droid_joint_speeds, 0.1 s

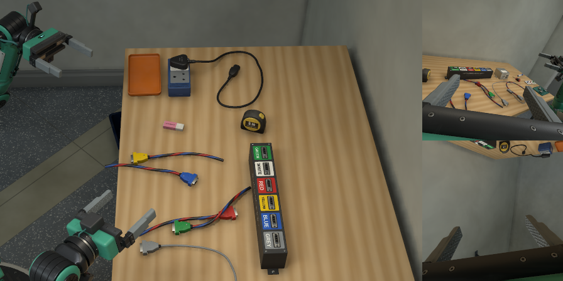R joints 1 55 66 136 -90 76 -5, 387 -465 346, 96 28 -7, -29 93 -23, 110. L joints 54 19 -20 122 -105 66 10, 530 12 325, 33 -94 -7, -93 -34 16, 110. Torso joints 515. Camera 27 -1163 1429, 42 51 -75, 79 -62 2

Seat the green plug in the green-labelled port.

[0.03, 0.41, -0.42, -0.12, -0.22, -0.24, 0.17, 0.36, -0.01, 0.00, 0.00, -0.01, 0.01, 0.00, -0.01, 0.00, 0.002]
